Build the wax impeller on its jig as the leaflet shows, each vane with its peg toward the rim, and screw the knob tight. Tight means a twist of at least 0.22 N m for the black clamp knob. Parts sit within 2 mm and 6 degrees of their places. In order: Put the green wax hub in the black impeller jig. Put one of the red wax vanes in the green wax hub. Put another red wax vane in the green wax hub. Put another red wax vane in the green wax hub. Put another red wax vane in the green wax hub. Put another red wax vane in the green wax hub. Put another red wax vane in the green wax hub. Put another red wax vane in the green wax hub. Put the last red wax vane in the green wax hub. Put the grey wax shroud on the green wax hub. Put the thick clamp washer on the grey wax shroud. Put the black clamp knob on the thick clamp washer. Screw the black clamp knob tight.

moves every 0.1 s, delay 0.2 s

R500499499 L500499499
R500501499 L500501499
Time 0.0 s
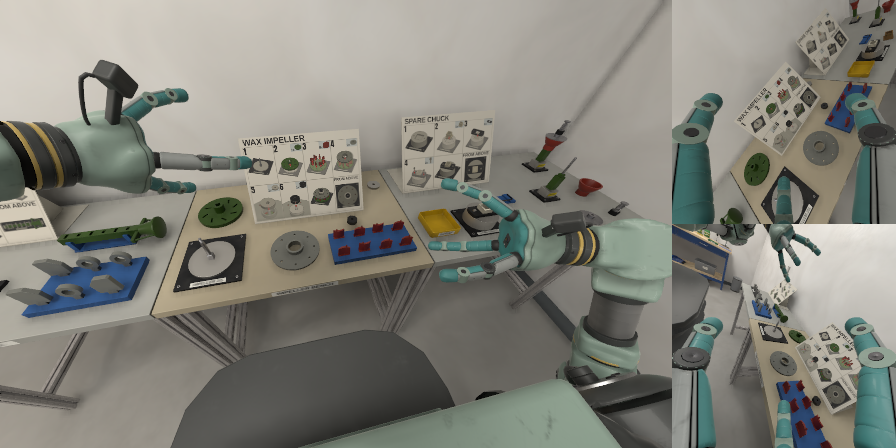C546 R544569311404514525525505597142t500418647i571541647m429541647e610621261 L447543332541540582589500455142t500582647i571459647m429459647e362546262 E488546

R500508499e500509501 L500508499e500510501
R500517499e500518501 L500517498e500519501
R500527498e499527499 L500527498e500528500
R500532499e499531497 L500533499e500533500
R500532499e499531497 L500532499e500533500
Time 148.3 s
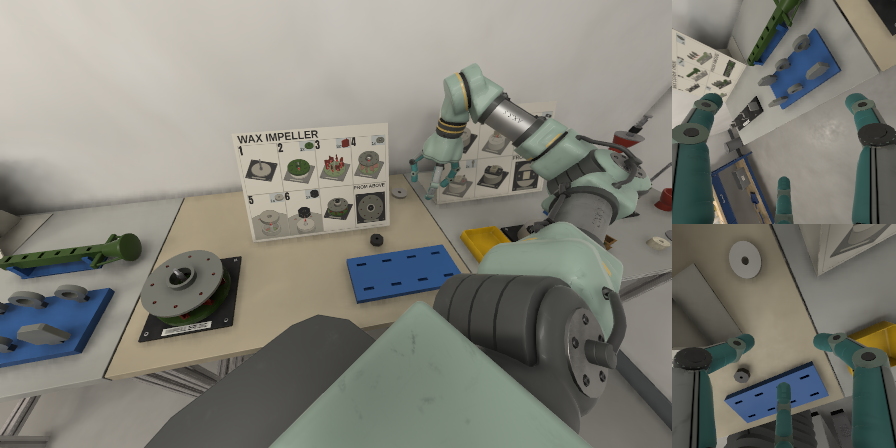C546 R566595378500600500567501426075t500454646i540523646m461523646e607555325 L363562263447576538584552514142t500582647i571459647m429459647e365535177 E460546

hold
hold
hold
hold
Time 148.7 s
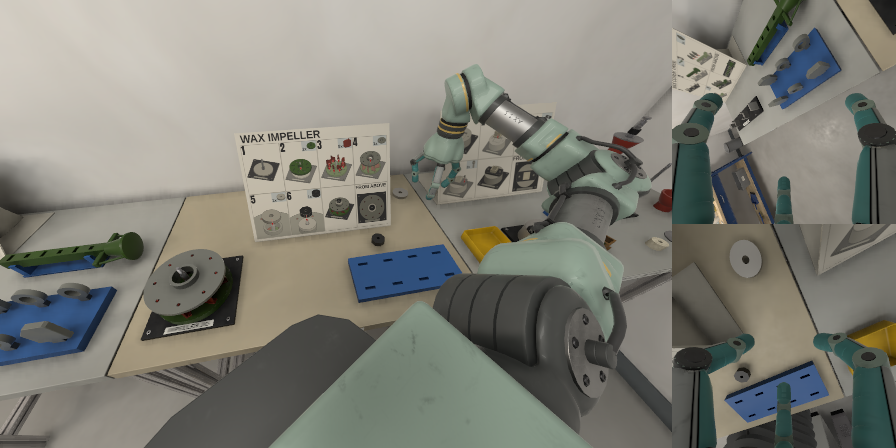C546 R567595379500600500567501426075t500454646i540523646m461523646e608555325 L364562264447576538585552514142t500582647i571459647m429459647e366534179 E460546

R498501505
R497505514
R494513529
R491519543
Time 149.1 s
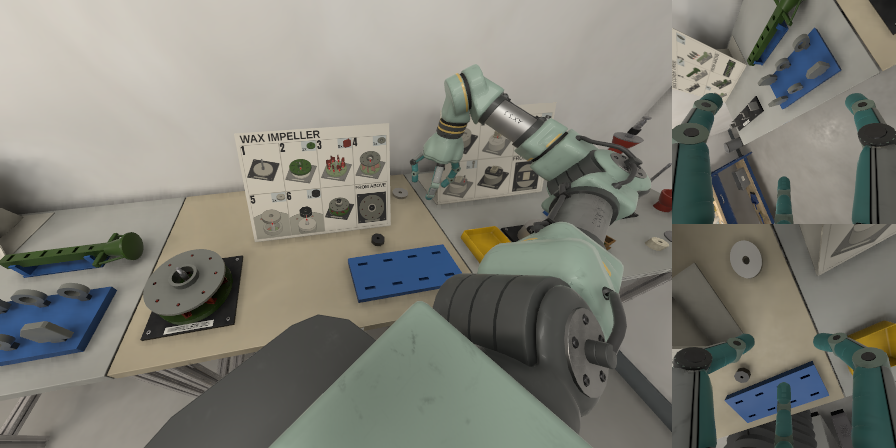C546 R567595379500600500567501426075t500454646i540523646m461523646e608555325 L364562264447576538585552514142t500582647i571459647m429459647e366534179 E460546

R487526558500500500500
R485531568
R485533569
R486534563501500500500
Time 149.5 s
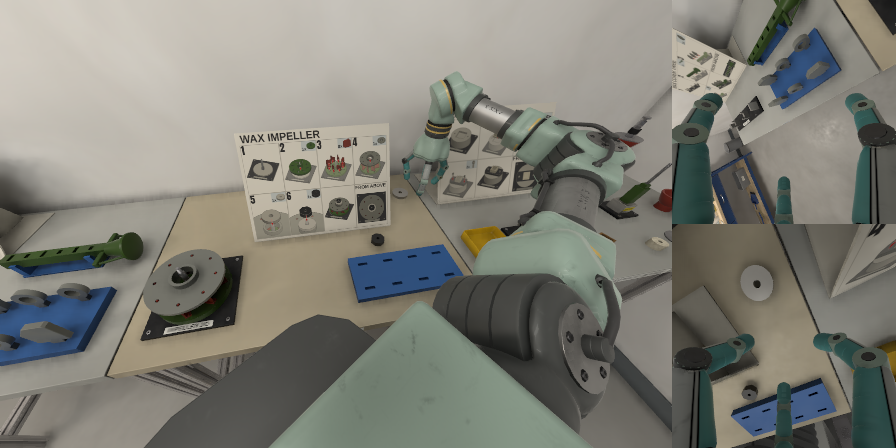C546 R565600390500600500567500426075t500454646i540523646m461523646e602550332 L364562264447576538585552514142t500582647i571459647m429459647e366534179 E460546

R490531545
R494526527
R497517511
R499509503
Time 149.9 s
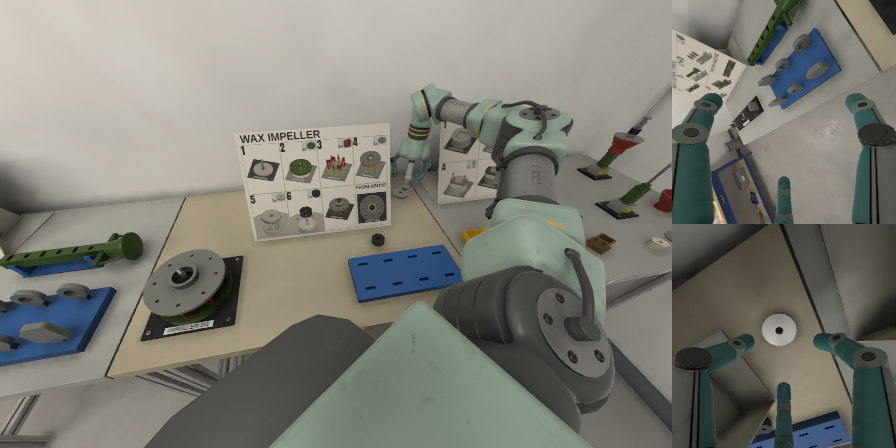C546 R561610409500600499567499426075t500454646i540523646m461523646e586545344 L364562263447576538585552514142t500582647i571459647m429459647e366534179 E460546

hold
hold
hold
hold
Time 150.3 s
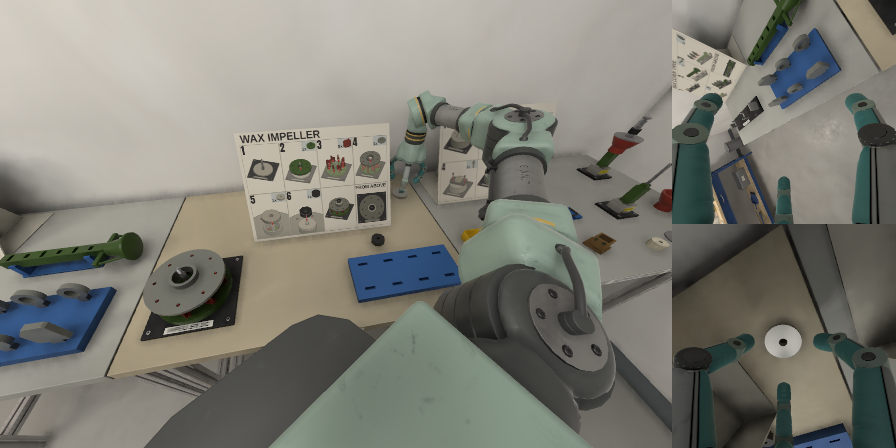C546 R561615413500600500567500426075t500454646i540523646m461523646e582546346 L364562263447576538585552514142t500582647i571459647m429459647e366534179 E460546

R500504499
R500511499
R500520499
R500526499
R500525499
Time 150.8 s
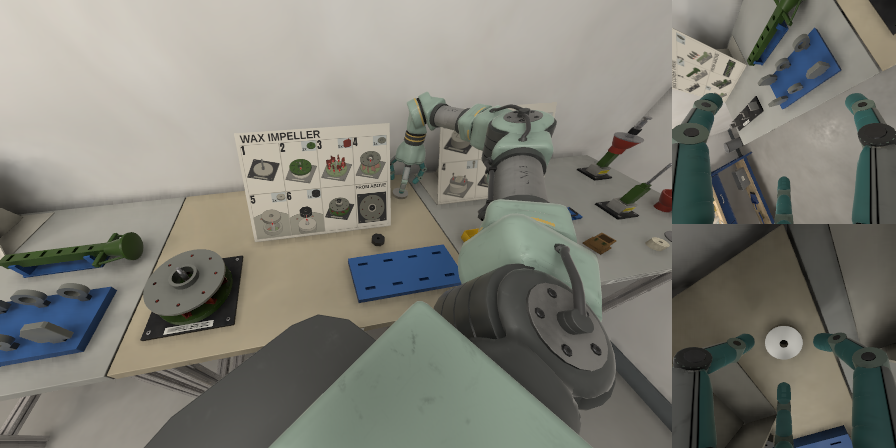C546 R561616413500600500567500426075t500454646i540523646m461523646e582547346 L364562263447576538585552514142t500582647i571459647m429459647e366534179 E460546

R500520499
R500512499
hold
hold
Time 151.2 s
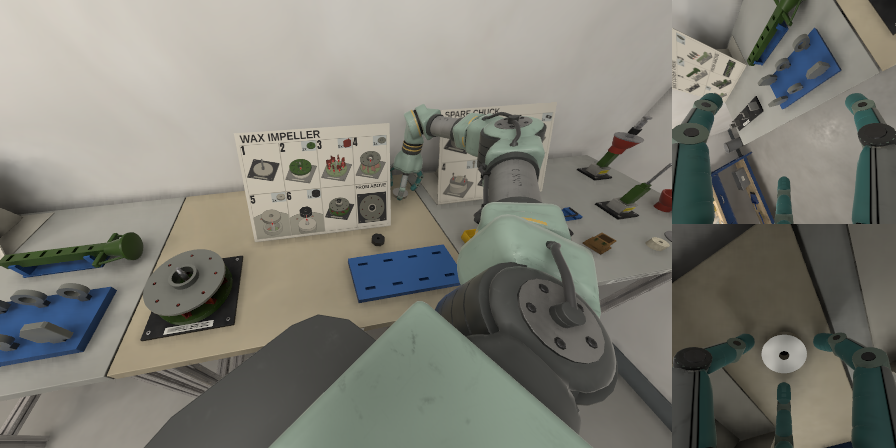C546 R561624413500600500567500426075t500454646i540523646m461523646e581550347 L364562263447576538585552514142t500582647i571459647m429459647e366534179 E460546

hold
hold
Rt500508500i493496500m507496500
Rt500512500i489494500m510494500
Rt500512500i489494500m510494500
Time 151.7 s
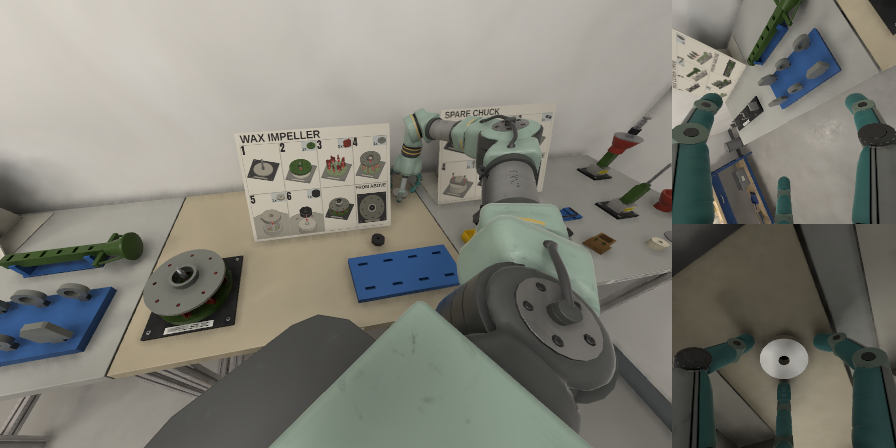C546 R561626413500600500567500426075t500454646i540523646m461523646e581550347 L364562263447576538585552514142t500582647i571459647m429459647e366534179 E460546

Rt500511500i489494500m510494500
Rt500502500i497498500m503499500
Rt500505498i493496497m507496498
Rt500510496i486492494m513492495
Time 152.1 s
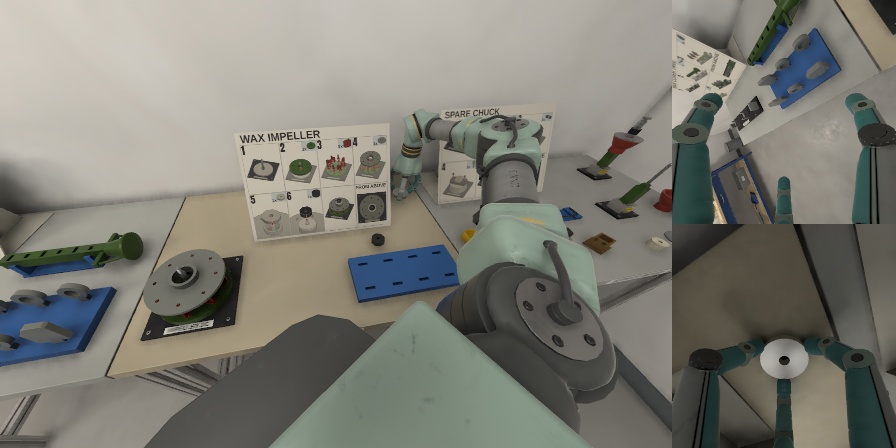C546 R561626413500600500567500426053t500466646i530517647m469518646e581550347 L364562263447576538585552514142t500582647i571459647m429459647e366534179 E460546

Rt500512496i484491494m516491494
R500495499
R500488499
R501478493
R503468483
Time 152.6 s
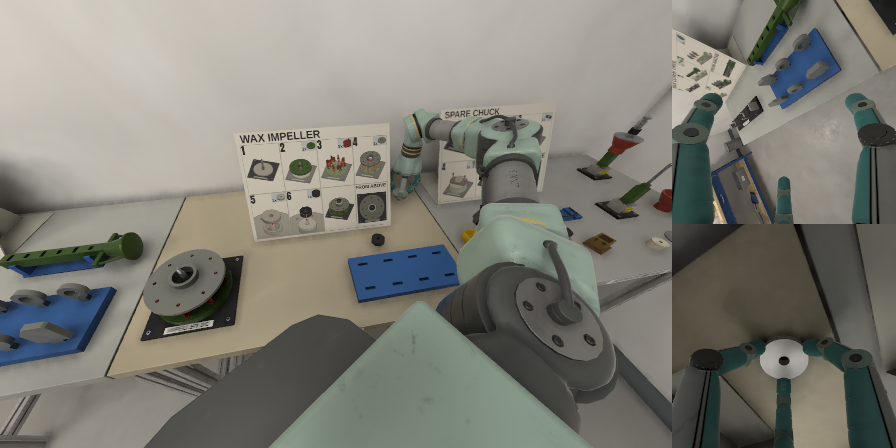C546 R561626413500600500567500426049t500468646i528516646m471516646e581550347 L364562263447576538585552514142t500582647i571459647m429459647e366534179 E460546

R507467465
R511475444
R514486427
R515493417
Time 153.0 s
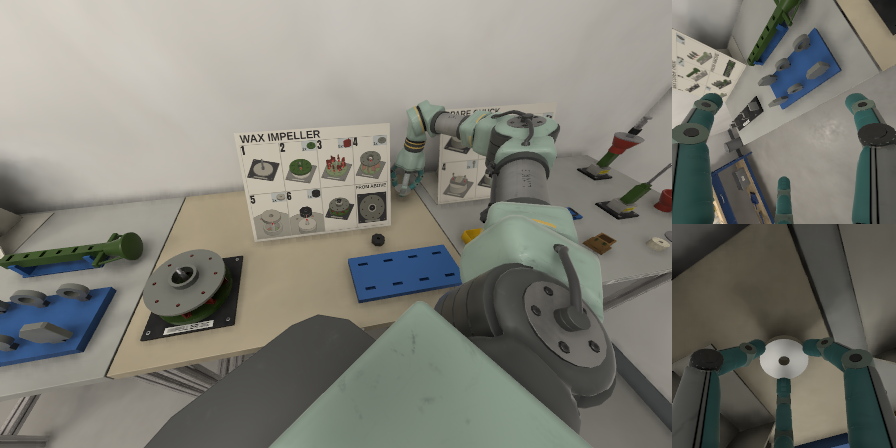C546 R561619409500600500567500426049t500468646i528516646m471516646e586548344 L364562263447576538585552514142t500582647i571459647m429459647e366534179 E460546

R510496413
R502496411e545531449
R487494414e532526460
R470492419e517519476
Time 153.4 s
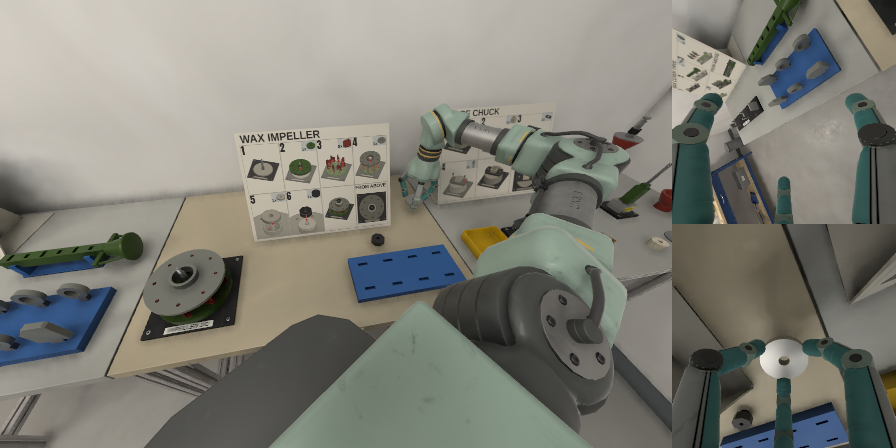C546 R565616387500600501567500426049t500468646i528516646m471516646e605553329 L364562263447576538585552514142t500582647i571459647m429459647e366534179 E460546

R452490430
R437488442
R427487454
R420487463
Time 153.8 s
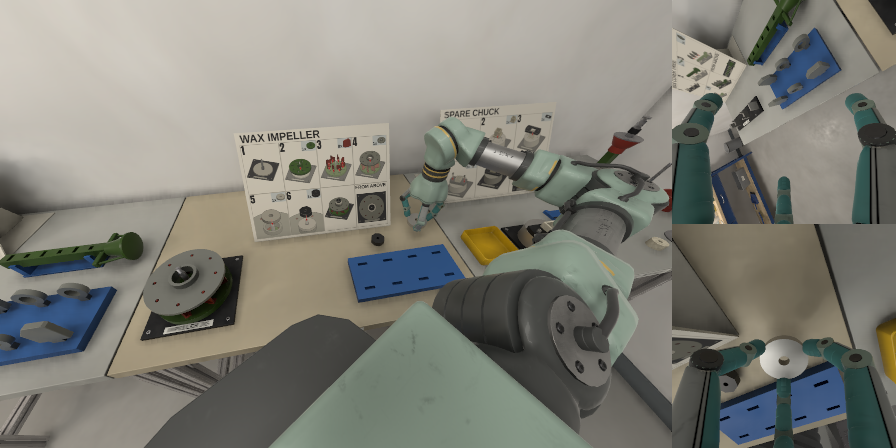C546 R560614365500600501567501426049t500468646i528516646m471516646e613560319 L364562264447576538585552514142t500582647i571459647m429459647e366534179 E460546

R417486469499500501500
R415486471i486491495
R414486471e423454553
R414487471
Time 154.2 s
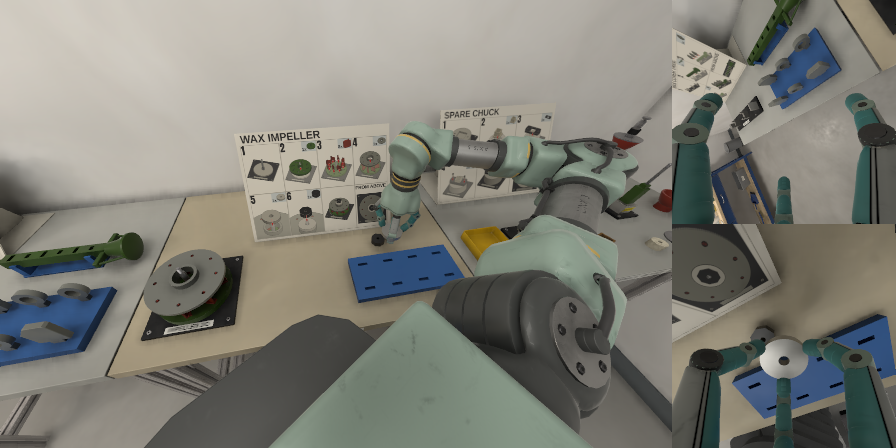C546 R535611351501600501567500426049t500468646i528516646m471516646e602551332 L364562264447576538585552514142t500582647i571459647m429459647e366534179 E460546

R413487471
R413486472
R413486472
R413486472
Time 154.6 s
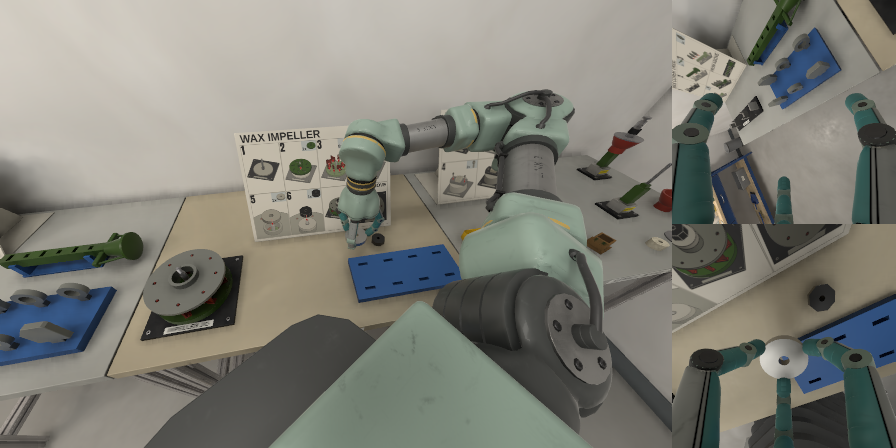C546 R510606344501600501567500426049t500468646i528516646m471516646e579538347 L364562263447576538585552514142t500582647i571459647m429459647e366534179 E460546

R413487472
R414487472499500501500
R414487472e406488496
R415486472
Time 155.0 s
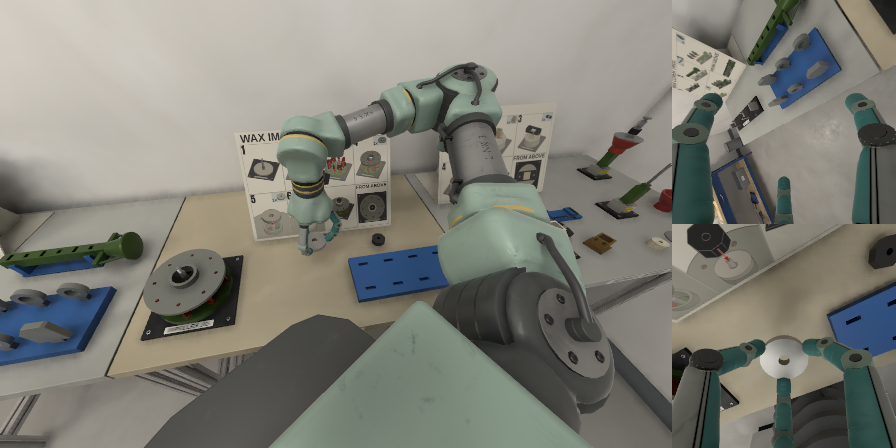C546 R487603337501600501567500426049t500468646i528516646m471516646e550531355 L364562263447576538585552514142t500582647i571459647m429459647e367534179 E460546

R416486472
R416486473
R416486473
R417486474
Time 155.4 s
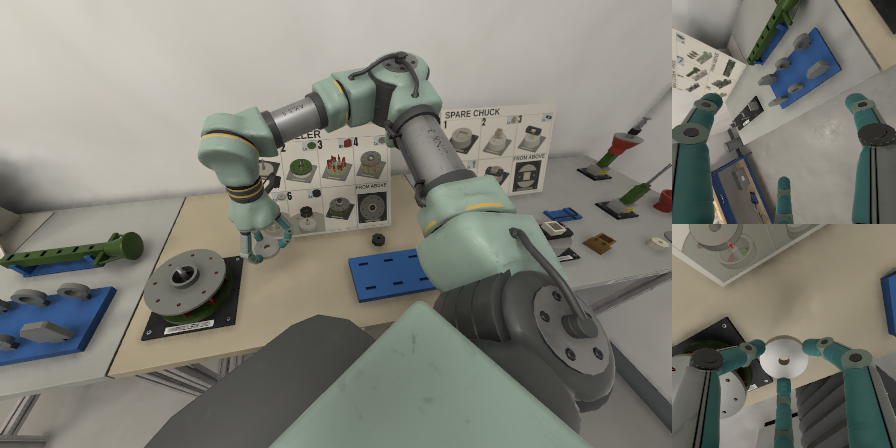C546 R461599330501600500567500426049t500468646i528516646m471516646e522527353 L364562263447576538585552514142t500582647i571459647m429459647e367534179 E460546

R421487475
R429488477
R443493481
R462501487
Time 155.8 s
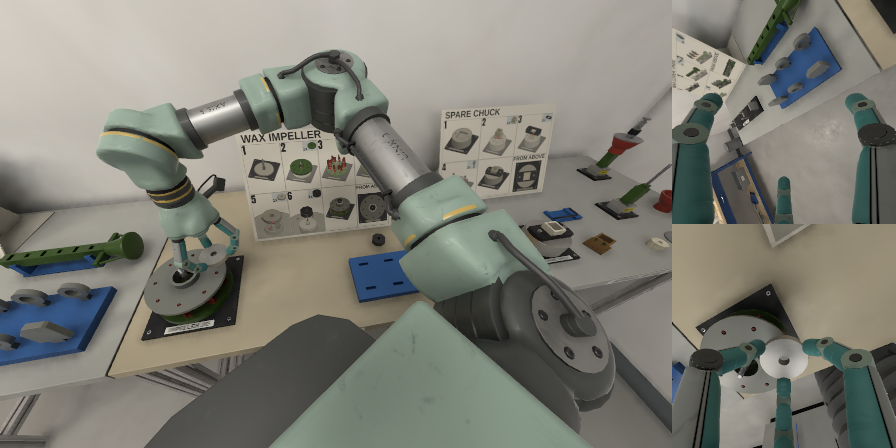C546 R432595322501600500567500426049t500468646i528516646m471516646e498526344 L364562263447576538585552514142t500582647i571459647m429459647e367534179 E460546

R479506493
R491506497
hold
R500500499500500501500
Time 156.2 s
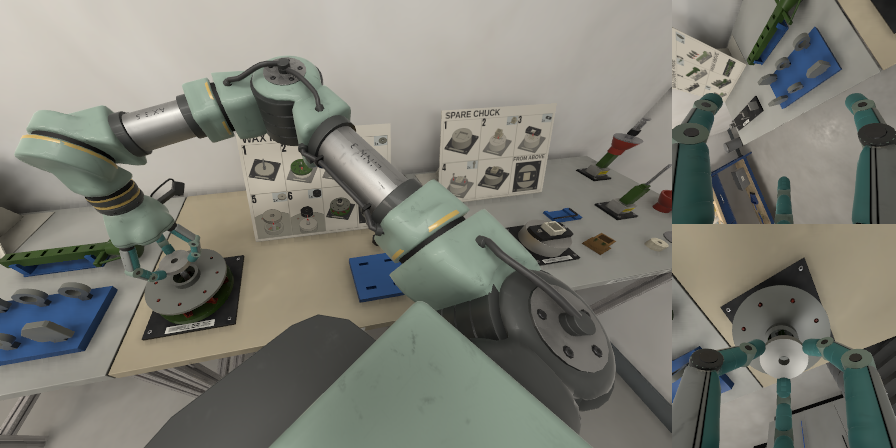C546 R417594317501600500567500426049t500468646i528516646m471516646e485527336 L364562263448576538585551514142t500582647i571459647m429459647e367534180 E460546

hold
hold
hold
hold
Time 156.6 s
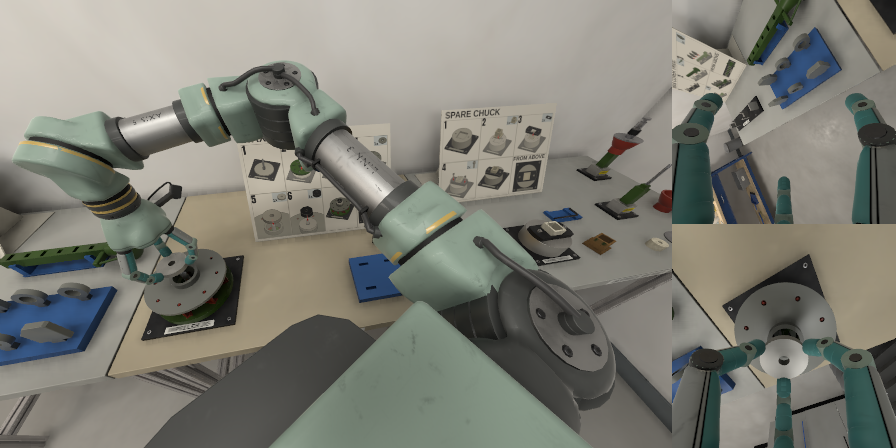C546 R416595317500600500567500426049t500468646i528516646m471516646e484528335 L364562263447576538585552514142t500582647i571459647m429459647e367534179 E460546

hold
R503499501
R504499502
hold
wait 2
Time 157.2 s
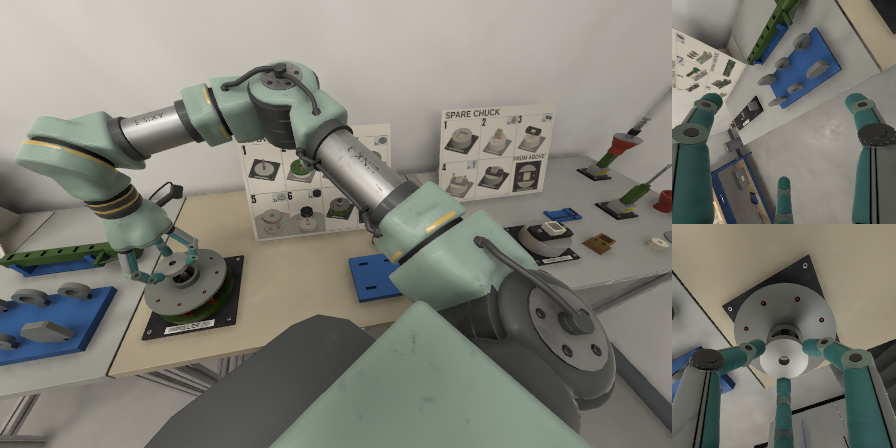C546 R416596317500600500567500426049t500468646i528516646m471516646e484528336 L364562263447576538585552514142t500582647i571459647m429459647e367534179 E460546

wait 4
R502503499
R502508499
R502514498
R502516499
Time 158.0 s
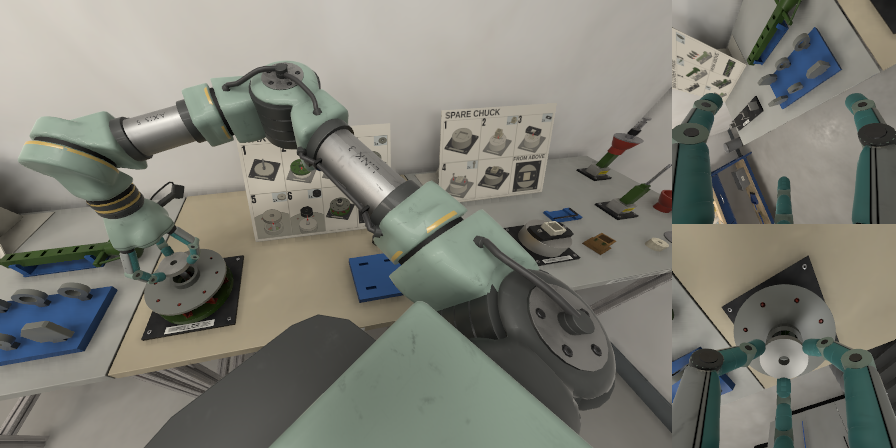C546 R417596317500600500567500426049t500468646i528516646m471516646e484528336 L364562263447576538585552514142t500582647i571459647m429459647e367534179 E460546

R502515499i487491495m514491494
R501513499
R501511499
R502510500
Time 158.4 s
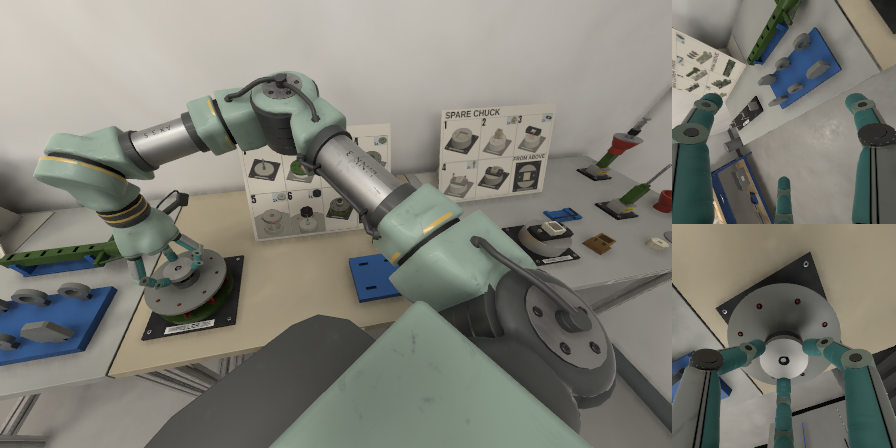C546 R417600317500600500567500426049t500468646i528516646m471516646e484531336 L364562263447576538585552514142t500582647i571459647m429459647e367534179 E460546

R502506500
hold
hold
hold
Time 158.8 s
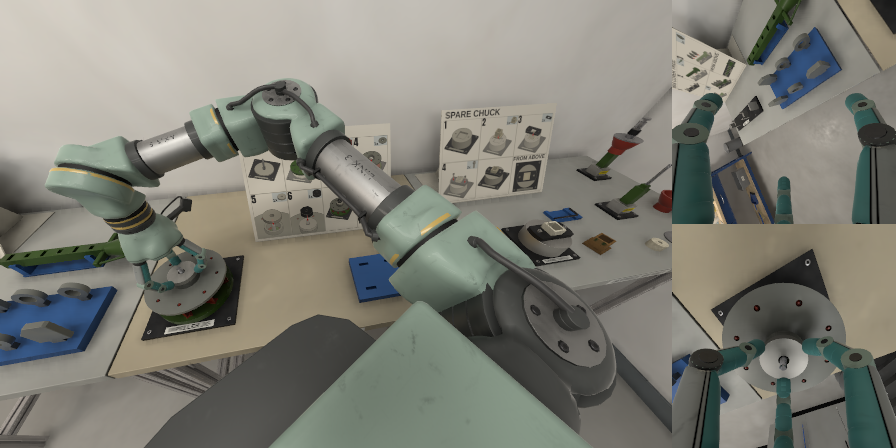C546 R417604317500600500567500426049t500467646i529515646m472516646e483533337 L364562263447576538585552514142t500582647i571459647m429459647e367534179 E460546

R501500500t500506498i493496498m507496498
R501501500t500501500i499500500m501500500
R501500500t500499500i501501500m499501500
R502498499t500497500i502501500m498501500
R502492499t500496500i503501500m497501500
R504484500500499500500t500493500i506503500m494503500
R513476504501496501500i505504500
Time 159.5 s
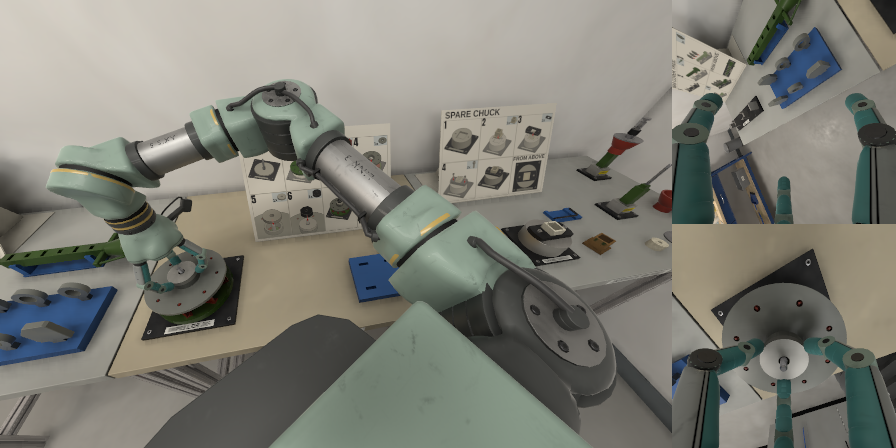C546 R417604317500600500567500426053t500465646i531516646m470517646e483533337 L364562263447576538585552514142t500582647i571459647m429459647e367534179 E460546

R526473508503491503500
R546481515507484505500
R564492521510478507500m499501501
R577503525512473507500
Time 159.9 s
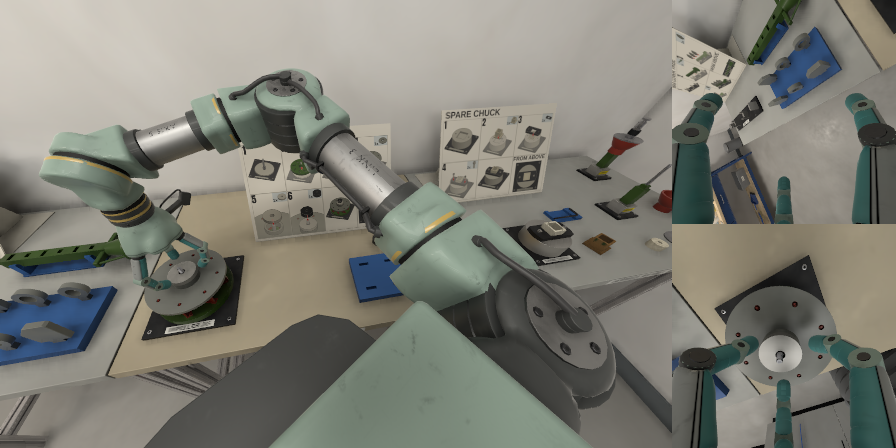C546 R418600317500600500568501427065t500459646i535519646m465520646e487530338 L364562263448576538585551514142t500582647i571459647m429459647e367534179 E460546

R583507527513471507500
R585509527513470506500
R585509526513470504500
R585509526511470501500
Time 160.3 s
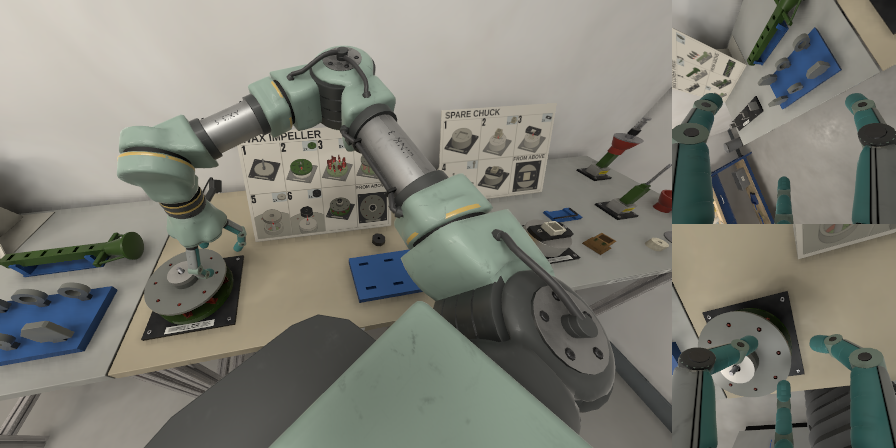C546 R439598325490599511584514448067t500459646i536520646m463521647e507525348 L364562263448576538585552514142t500582647i571459647m429459647e367534179 E460546

R585509527510470499500
R585509527508471496500
R584510528506471494500
R584510528503471491500e595510488
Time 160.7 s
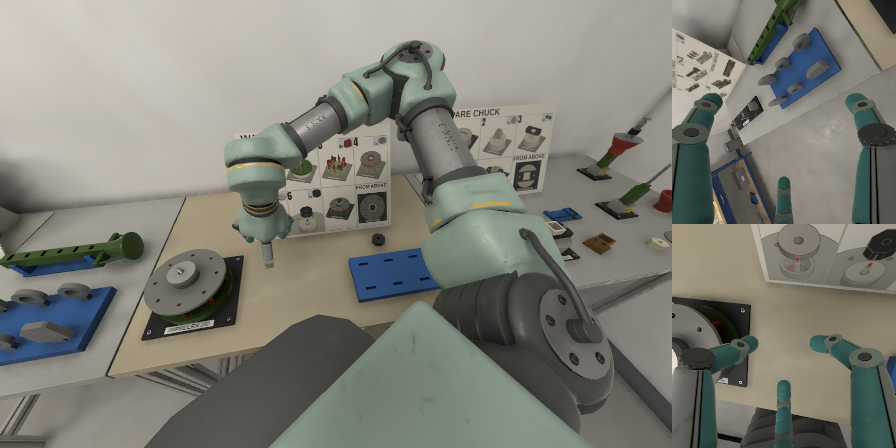C546 R461601332483597519594522475067t500459646i536520646m464521647e534525354 L364562263448576538585551514142t500582647i571459647m429459647e367534179 E460546

R583510528500471490500e595520482
R583509528497470488500e591532477
R582509528495470487500e584539473
R582509529494470486500e573543471
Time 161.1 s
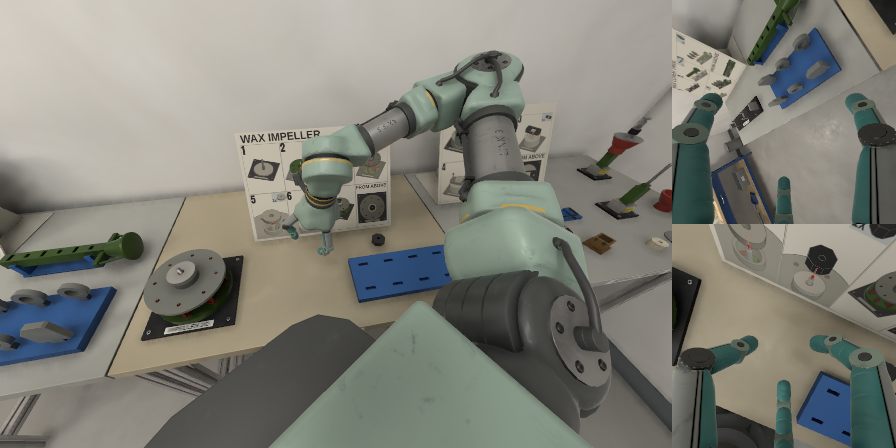C546 R489604342483597518598515510067t500459646i536520646m464521647e564528351 L364562263447576538585552514142t500582647i571459647m429459647e367534179 E460546

R581509528492470486500
R574510525492473487500
R564512522492476489500
R545515515494483493500
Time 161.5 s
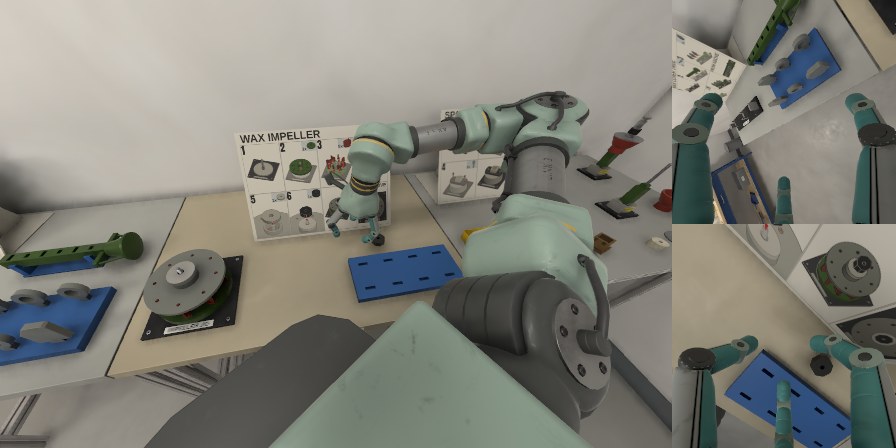C546 R514608350491599508592505539067t500459646i536520646m464521647e589541342 L364562263447576538585552514142t500582647i571459647m429459647e366534179 E460546

R527517509
R513513504499495497500
hold
hold
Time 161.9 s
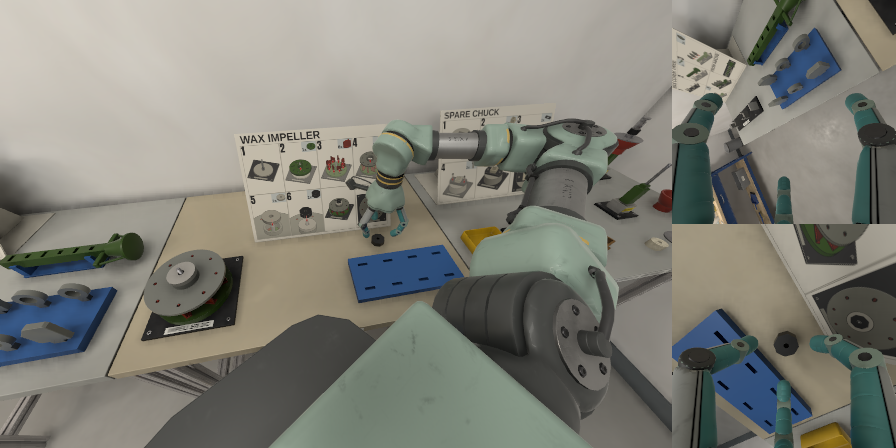C546 R530612355499600500582501558067t500459646i536520646m464521647e598548336 L364562264447576538585552514142t500582647i571459647m429459647e366534179 E460546

hold
hold
hold
hold
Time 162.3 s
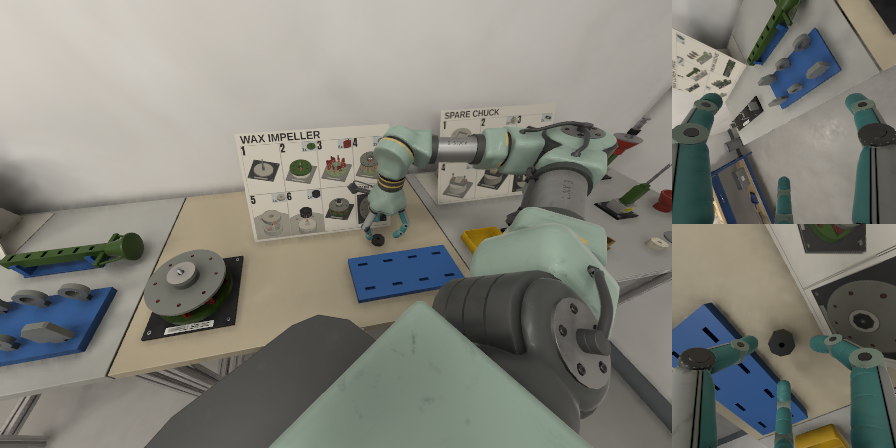C546 R532615356500600500581500559067t500459646i536520646m464521647e598548335 L364562264447576538585552514142t500582647i571459647m429459647e366534179 E460546

R499499498
hold
hold
R499498498
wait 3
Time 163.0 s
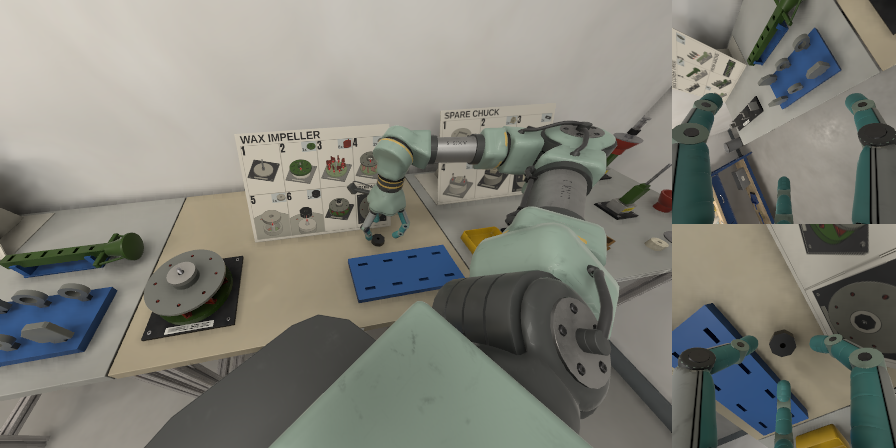C546 R531615356500600500581500559067t500459646i536520646m464521647e598548336 L364562264447576538585552514142t500582647i571459647m429459647e366534179 E460546

R501505499500500501500t500504501i497498501m504498500
R501511499i496498501
R501520498t500505500i496498500m505497500
R501525498i496498499m504497499e497509504
R500524499t500507498i491495498m509495498
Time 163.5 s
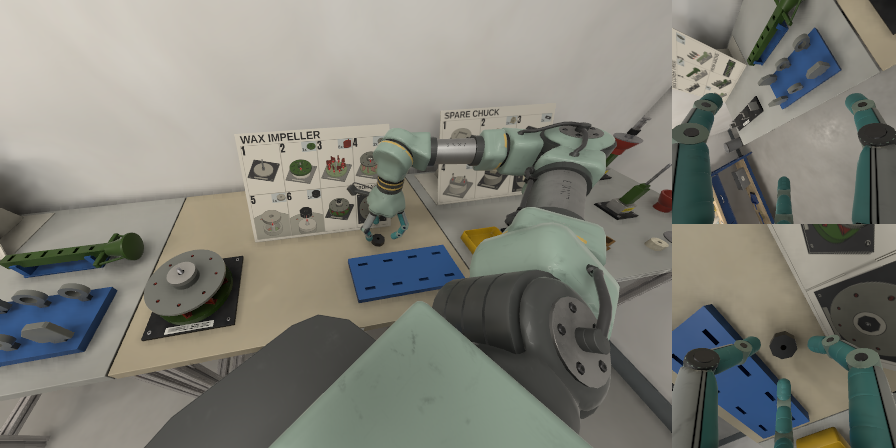C546 R531616356500600500581500559062t500461647i534519647m466520647e598548336 L364562264447576538585552514142t500582647i571459647m429459647e366534179 E460546

R500520499t500501500i499500500m501500500
Rm498501501
R500505499t500497501
hold
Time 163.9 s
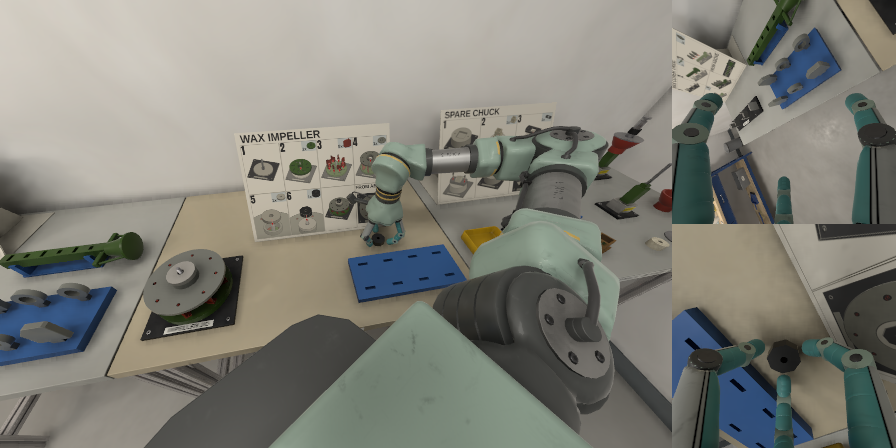C546 R531623355500600500581500559050t500466646i528516646m472516646e598550336 L364562263447576538585552514142t500582647i571459647m429459647e366534179 E460546

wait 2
Rt500509500i493496500m508496500
Rt500512500i490494500m511494500
Rt500512500i490494500m511494500
Rt500508500i490494500m510494500
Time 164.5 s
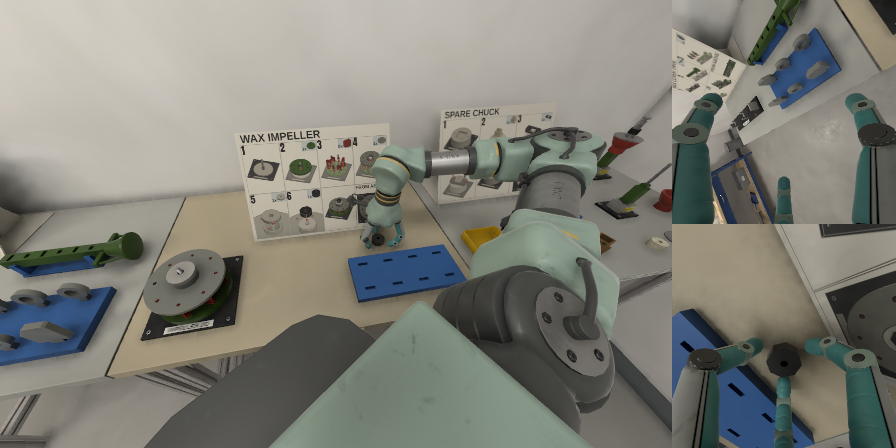C546 R531624355500600500581500559052t500466647i530517647m470517647e597551336 L364562264447576538585552514142t500582647i571459647m429459647e366534179 E460546

Rt500501500i499499500m502499499
Rt500506497i493496496m508495495
Rt500511495i487492493m514492492
Rt500514493i483490491m517490491
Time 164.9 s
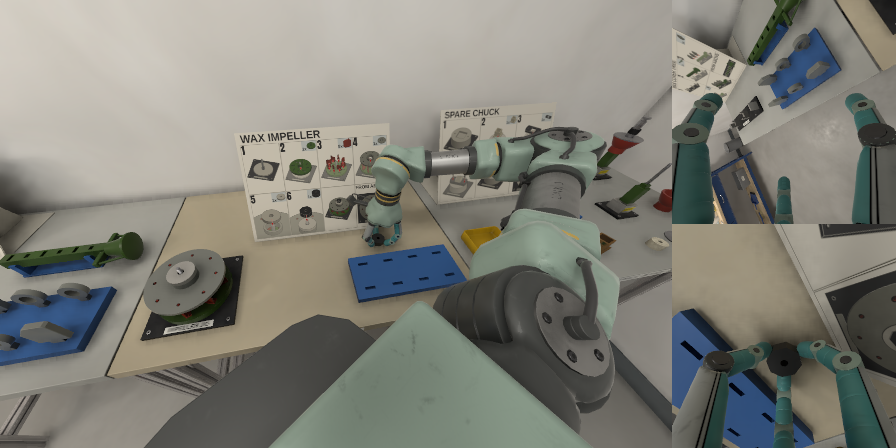C546 R531624355500600500581500559034t500475648i522513648m478513648e597551336 L364562264447576538585552514142t500582647i571459647m429459647e366534179 E460546

R501495499t500514494
R501488499
R496478497500498500500
R487467495500494500500
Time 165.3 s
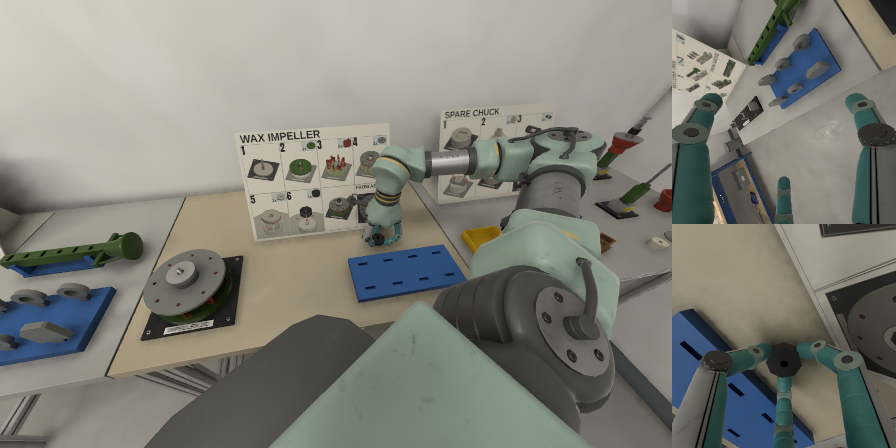C546 R531624355500600500581500559032t500476646i521513646m479512646e597551336 L364562263447576538585552514142t500582647i571459647m429459647e366534179 E460546

R470463489500486500500
R450467482500477500500
R433474475500469500500
R423479472500464500500
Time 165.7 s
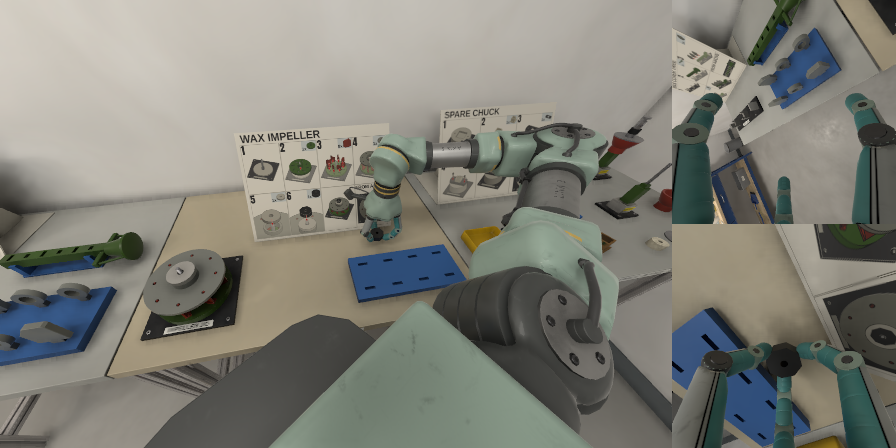C546 R530618355500600500579501561032t500476646i521513646m479512646e596549337 L364562263447576538585552514142t500582647i571459647m429459647e366534179 E460546

R419481470500462500500e416469536
R418482469500461500500e411470530
R418482468500461500500e408472523
R418483468500461500500e406475515
